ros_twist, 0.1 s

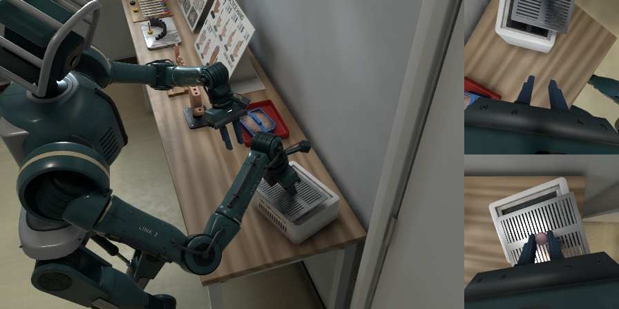R 566 -90 136, 34 13 -93, 36 -93 0, 23. L 450 85 173, 16 -30 -94, -90 -44 -1, 30. Base. Camera 296 -940 1095, 10 72 -68, 98 -18 -5

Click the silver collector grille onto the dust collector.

right_twist: {linear: {x: 0.071, y: 0.067, z: -0.045}, angular: {x: 0.00, y: 0.00, z: 0.00}}
right_gripper: {position: 0.000}
left_twist: {linear: {x: -0.032, y: 0.031, z: 0.006}, angular: {x: 0.00, y: 0.00, z: 0.00}}
left_gripper: {position: 0.030}
cmd_vel: {linear: {x: 0.000, y: 0.000}, angular: {z: 0.00}}
